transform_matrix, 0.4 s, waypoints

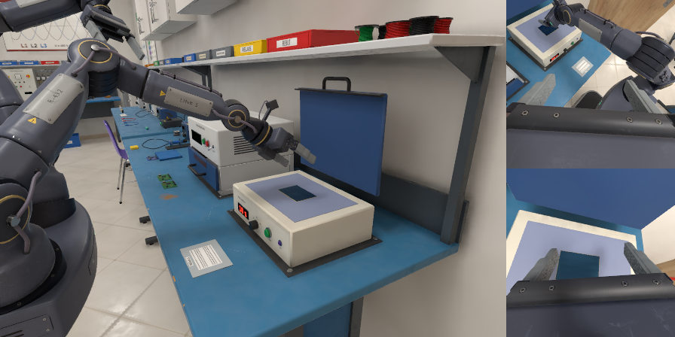R 709 -62 1005, 77 -10 -63, 13 -94 31, 104. L 325 202 1314, 28 -68 -68, -79 -57 24, 110. Camera 255 -719 1254, 41 85 -32, 89 -45 -3
right matrix: 0.620 0.131 0.774 0.709 0.325 -0.940 -0.101 -0.062 0.714 0.314 -0.626 1.005; gripper: 0.104
left matrix: 0.549 -0.788 0.278 0.325 -0.468 -0.566 -0.679 0.202 0.693 0.242 -0.679 1.314; gripper: 0.110

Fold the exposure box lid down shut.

right matrix: 0.482 0.185 0.856 0.709 0.581 -0.799 -0.154 -0.062 0.656 0.572 -0.493 1.055; gripper: 0.042
left matrix: 0.548 -0.788 0.280 0.325 -0.468 -0.566 -0.678 0.202 0.693 0.241 -0.679 1.313
